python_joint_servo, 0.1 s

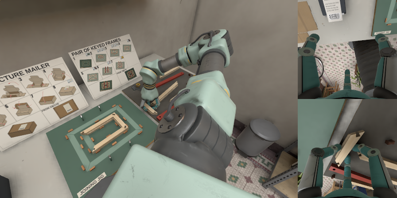R joints 40 96 -73 105 -113 68 -73, 279 -570 28, 0 0 -100, -42 -91 0, 30, tips 0 -26 147, 19 11 147, -18 11 147. L joints 108 27 -93 107 -109 110 -45, 444 85 279, 0 0 -100, 0 -100 0, 142, tips 0 82 147, 71 -41 147, -71 -41 147. Torso joints 440. Base. Head -65 44. Camera 59 -77 619, 30 -65 -70, -91 -42 0
right.servo_j([0.706, 1.673, -1.274, 1.830, -1.971, 1.179, -1.271])
right.gripper.move(0.030)
right.move_thumb(0.000, -0.026, 0.147)
right.move_index(0.019, 0.011, 0.147)
right.move_middle(-0.018, 0.011, 0.147)
left.servo_j([1.883, 0.472, -1.625, 1.874, -1.897, 1.913, -0.792])
left.gripper.move(0.142)
left.move_thumb(0.000, 0.082, 0.147)
left.move_index(0.071, -0.041, 0.147)
left.move_middle(-0.071, -0.041, 0.147)
torso.move(0.440)
base.move(0.000, 0.000, 0.000)
head.move(-1.141, 0.772)

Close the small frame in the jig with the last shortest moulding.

right.gripper.move(0.026)
right.move_index(0.020, 0.011, 0.147)
right.move_middle(-0.013, 0.007, 0.147)
